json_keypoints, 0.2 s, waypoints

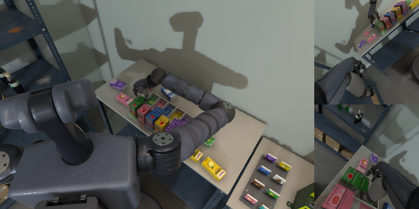R 504 -151 115, -4 4 -100, 70 71 0, 33, tips 15 14 124, 15 79 125, 7 44 69, -10 40 60, -21 39 54. L 380 337 180, 0 0 -100, -67 74 0, 37, tips 15 -11 124, 15 -83 125, 6 -43 74, -10 -40 66, -22 -39 59. Camera -191 -190 877, 64 -4 -77, -8 -100 -1
{"right": {"points": [508.3, -156.4, 234.7, 485.0, -170.4, 114.8, 522.2, -132.5, 114.9], "thumb": [15.4, 13.6, 124.3], "index": [14.7, 79.4, 125.4], "middle": [6.6, 43.9, 69.2], "ring": [-9.9, 40.4, 60.0], "little": [-21.4, 38.9, 54.5]}, "left": {"points": [380.2, 337.4, 300.2, 361.4, 358.4, 180.1, 399.3, 316.3, 180.2], "thumb": [15.2, -11.2, 124.3], "index": [14.8, -82.5, 125.4], "middle": [6.5, -43.3, 73.9], "ring": [-10.1, -40.4, 65.7], "little": [-21.6, -39.1, 59.1]}}

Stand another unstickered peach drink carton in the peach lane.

{"right": {"points": [514.7, -147.1, 258.4, 490.3, -159.1, 138.5, 532.2, -125.8, 138.6], "thumb": [15.2, 12.2, 124.3], "index": [15.2, 81.0, 125.4], "middle": [6.6, 43.9, 72.5], "ring": [-10.0, 40.8, 63.3], "little": [-21.7, 39.7, 57.4]}, "left": {"points": [380.2, 337.8, 300.1, 361.2, 358.8, 180.0, 399.4, 316.6, 180.1], "thumb": [15.3, -11.0, 124.3], "index": [14.9, -82.7, 125.4], "middle": [6.5, -44.0, 73.4], "ring": [-10.2, -41.0, 65.2], "little": [-21.3, -39.2, 58.5]}}
